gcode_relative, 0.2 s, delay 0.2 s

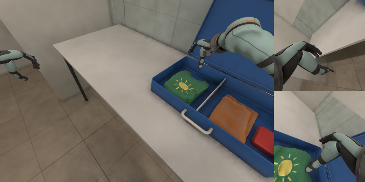R 640 -290 212, 20 0 -98, 97 14 20, 81, tips 13 -11 103, 18 89 104, 4 90 105. L 560 367 220, 17 -3 -98, -93 33 -17, 44, tips 12 -11 104, 18 -67 105, 3 -68 105. Base. Head -3 36. Camera 191 -6 509, 66 -4 -75, -5 -100 1

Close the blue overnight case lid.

T1 G91 G1 X0.1 Y1.1 Z0.3
T2 G91 G1 X0.1 Y1.1 Z-0.5 A0.0 B0.0 C0.0 S44.2
M100 (base) 0.1 0.3 -0.1
